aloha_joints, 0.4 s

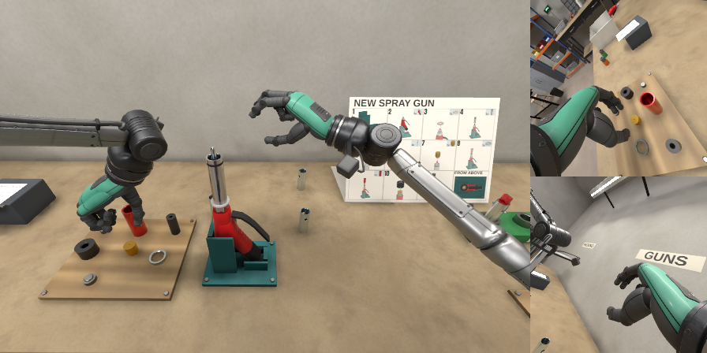R joints 65 35 -44 91 123 -26 -59, 648 3 1011, 42 76 -49, 25 43 87, 45, tips 15 17 124, 23 77 125, 6 77 125, -10 40 66, -22 39 59. L joints 133 41 -129 100 88 -100 146, 525 290 856, 0 0 -100, 11 -99 0, 39, tips 15 -20 125, 24 -74 126, 6 -74 125, -10 -40 66, -21 -39 60. Torso joints 156. Base. Head 0 22. Camera 201 0 1209, 81 0 -59, 0 -100 0
[2.317, 0.720, -2.244, 1.747, 1.543, -1.743, 2.555, 0.41, 0.015, -0.020, 0.125, 0.024, -0.074, 0.126, 0.006, -0.074, 0.125, -0.010, -0.040, 0.066, -0.021, -0.039, 0.060, 1.142, 0.604, -0.760, 1.588, 2.141, -0.446, -1.030, 0.47, 0.015, 0.017, 0.124, 0.023, 0.077, 0.125, 0.006, 0.077, 0.125, -0.010, 0.040, 0.066, -0.022, 0.039, 0.059, 0.156, 0.000, 0.000, 0.000, 0.000, 0.388]

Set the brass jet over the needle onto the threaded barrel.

[2.227, 0.718, -2.265, 1.706, 1.502, -1.695, 2.608, 0.41, 0.015, -0.020, 0.125, 0.023, -0.074, 0.126, 0.006, -0.074, 0.125, -0.010, -0.040, 0.067, -0.021, -0.039, 0.060, 1.142, 0.603, -0.759, 1.588, 2.142, -0.446, -1.030, 0.47, 0.015, 0.017, 0.124, 0.024, 0.077, 0.125, 0.006, 0.077, 0.125, -0.010, 0.040, 0.066, -0.021, 0.039, 0.060, 0.156, 0.000, 0.000, 0.000, 0.000, 0.388]
